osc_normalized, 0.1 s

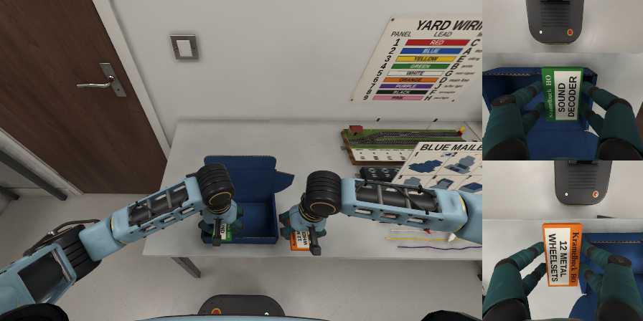R 324 -156 915, 0 0 -100, 0 100 0, 45, tips 19 -31 131, 19 30 131, -19 30 131, -19 -31 131. L 339 58 913, 0 0 -100, 0 100 0, 49, tips 19 32 131, 19 -33 131, -19 -33 131, -19 32 131. Base. Head 1 53. Camera 126 1 1504, 60 1 -80, 2 -100 0

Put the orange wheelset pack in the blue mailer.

[0.004, -0.004, -0.002, 0.000, 0.000, 0.000, 0.47, 0.000, 0.000, 0.000, 0.000, 0.000, 0.000, 0.000, 0.000, 0.000, 0.000, 0.000, 0.000, 0.065, -0.016, -0.097, 0.000, 0.000, 0.000, 0.39, 0.000, 0.000, 0.000, 0.000, 0.000, 0.000, 0.000, 0.000, 0.000, 0.000, 0.000, 0.000, 0.000, 0.000, 0.000, 0.000, 0.000]
